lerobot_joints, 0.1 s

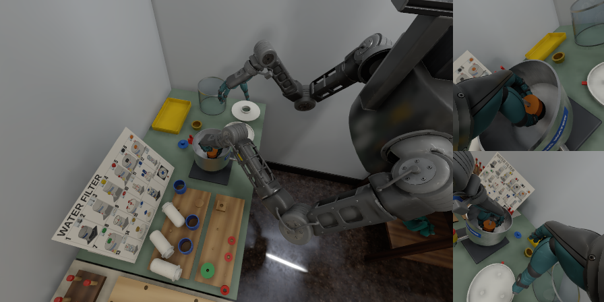R joints 21 13 -11 123 22 -102 3, 508 -172 1033, 0 0 -100, 94 35 0, 96, tips 15 -12 123, 21 106 124, 4 106 125, -13 107 122. L joints 31 13 -44 94 13 -75 30, 568 16 886, 0 -1 -100, -96 28 0, 42, tips 15 -19 124, 24 -74 125, 7 -76 125, -10 -43 56. Torso joints 392. Base. Camera 434 517 1638, 8 -56 -82, -98 -19 3
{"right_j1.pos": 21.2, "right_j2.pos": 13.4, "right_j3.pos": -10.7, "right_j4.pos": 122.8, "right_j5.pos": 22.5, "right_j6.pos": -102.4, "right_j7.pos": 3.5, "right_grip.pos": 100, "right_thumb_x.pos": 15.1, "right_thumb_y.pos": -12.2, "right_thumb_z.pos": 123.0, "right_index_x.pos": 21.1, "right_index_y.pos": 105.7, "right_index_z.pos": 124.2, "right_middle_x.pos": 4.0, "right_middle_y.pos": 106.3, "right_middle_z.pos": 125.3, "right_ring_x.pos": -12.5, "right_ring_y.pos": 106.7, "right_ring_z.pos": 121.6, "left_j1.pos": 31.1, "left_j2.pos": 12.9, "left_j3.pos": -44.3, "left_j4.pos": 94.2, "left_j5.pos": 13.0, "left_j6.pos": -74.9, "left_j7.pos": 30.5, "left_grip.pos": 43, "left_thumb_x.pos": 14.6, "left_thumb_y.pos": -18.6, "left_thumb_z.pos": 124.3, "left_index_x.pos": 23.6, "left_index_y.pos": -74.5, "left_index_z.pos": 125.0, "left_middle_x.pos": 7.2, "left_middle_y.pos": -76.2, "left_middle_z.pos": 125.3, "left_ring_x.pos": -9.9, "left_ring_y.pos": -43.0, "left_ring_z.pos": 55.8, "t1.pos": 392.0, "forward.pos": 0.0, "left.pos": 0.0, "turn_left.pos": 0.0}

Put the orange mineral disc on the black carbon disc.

{"right_j1.pos": 21.2, "right_j2.pos": 13.4, "right_j3.pos": -10.7, "right_j4.pos": 122.8, "right_j5.pos": 22.5, "right_j6.pos": -102.4, "right_j7.pos": 3.5, "right_grip.pos": 100, "right_thumb_x.pos": 14.9, "right_thumb_y.pos": -12.0, "right_thumb_z.pos": 123.1, "right_index_x.pos": 21.1, "right_index_y.pos": 105.6, "right_index_z.pos": 124.3, "right_middle_x.pos": 3.9, "right_middle_y.pos": 106.3, "right_middle_z.pos": 125.3, "right_ring_x.pos": -12.6, "right_ring_y.pos": 106.7, "right_ring_z.pos": 121.6, "left_j1.pos": 31.1, "left_j2.pos": 12.9, "left_j3.pos": -44.3, "left_j4.pos": 94.3, "left_j5.pos": 13.0, "left_j6.pos": -74.9, "left_j7.pos": 30.5, "left_grip.pos": 28, "left_thumb_x.pos": 15.3, "left_thumb_y.pos": -30.6, "left_thumb_z.pos": 122.7, "left_index_x.pos": 22.8, "left_index_y.pos": -68.8, "left_index_z.pos": 124.5, "left_middle_x.pos": 6.6, "left_middle_y.pos": -70.1, "left_middle_z.pos": 123.8, "left_ring_x.pos": -9.9, "left_ring_y.pos": -43.1, "left_ring_z.pos": 55.8, "t1.pos": 392.0, "forward.pos": 0.0, "left.pos": 0.0, "turn_left.pos": 0.0}
